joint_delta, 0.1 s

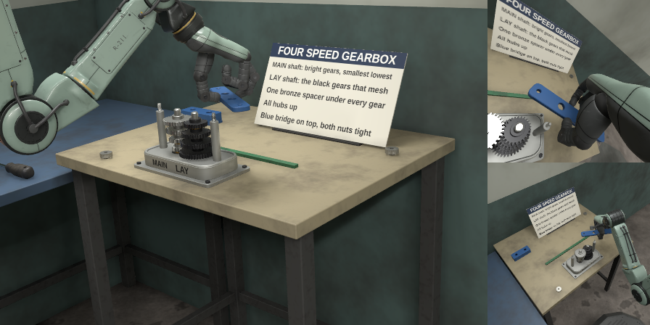R joints 12 2 128 -12 -94 14, 530 -123 164, 1 -2 -100, 86 -52 2, 17, tips 22 31 129, 24 81 130, 8 54 76, -13 51 68. Torso joints 690. Base. Camera -426 -1104 494, 67 67 -32, 69 -72 -6

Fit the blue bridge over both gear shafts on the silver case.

R485499530550477441485t501516494i502484493m500500500r500500500 B500500500
